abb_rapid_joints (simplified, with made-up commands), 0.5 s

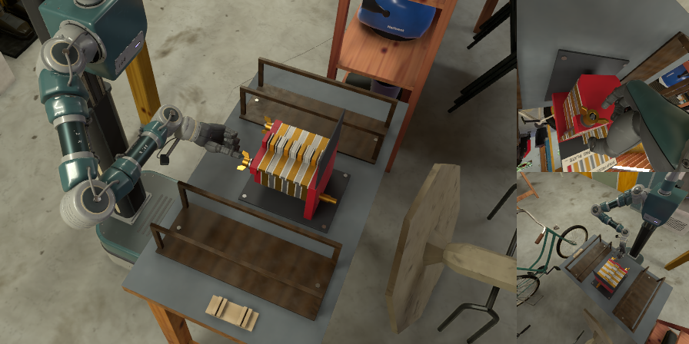R joints 57 48 -99 136 -10 -68 -48, 461 -45 962, 100 -5 -6, -1 64 -77, 35, tips 15 12 124, 15 81 125, 6 43 74, -10 40 66, -22 39 59. Torso joints 747. Base. Camera 834 -763 2048, -23 52 -82, 91 41 0
MoveAbsJ [57.1,48.2,-99.3,135.6,-9.7,-67.5,-47.7], v10, fine, tool0;
g_MoveTo 35.0;
Set_thumb [14.7,12.3,124.3];
Set_index [14.9,81.3,125.5];
Set_middle [6.1,43.4,74.3];
Set_ring [-10.2,40.4,65.7];
Set_little [-21.7,39.3,59.5];
Set_torso [747.0];
Set_base [0.0,0.0,0.0];

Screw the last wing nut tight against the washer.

MoveAbsJ [59.8,57.1,-98.8,140.8,-10.3,-61.4,-50.0], v100, fine, tool0;
Set_thumb [14.8,12.4,124.3];
Set_index [14.9,81.2,125.5];
Set_middle [6.5,43.3,74.4];
Set_ring [-10.3,40.4,65.3];
Set_little [-21.5,39.3,59.6];
Set_base [0.0,-0.2,0.0];
